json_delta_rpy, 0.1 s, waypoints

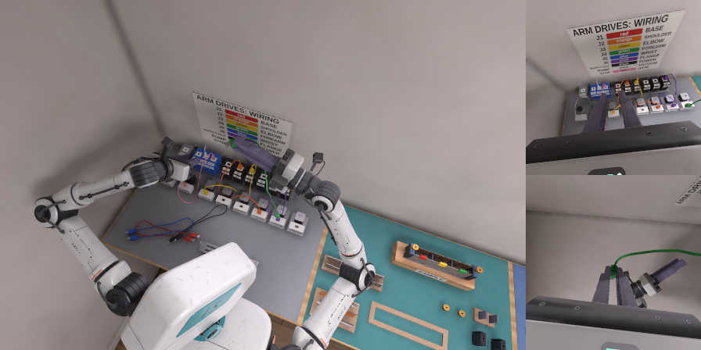R 461 68 661, 16 98 15, -2 15 -99, 13. L 494 271 430, 70 0 -72, 1 -100 0, 27. Base. Camera 54 -135 1274, 48 16 -86, 35 -93 3

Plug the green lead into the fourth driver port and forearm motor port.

{"right": {"position": {"x": 23.3, "y": -27.5, "z": 24.0}, "rotation": {"roll": 3.2, "pitch": -2.7, "yaw": -2.4}, "grip": 0.00}, "left": {"position": {"x": -0.8, "y": -0.3, "z": 0.9}, "rotation": {"roll": 0.4, "pitch": -0.5, "yaw": -0.6}}}
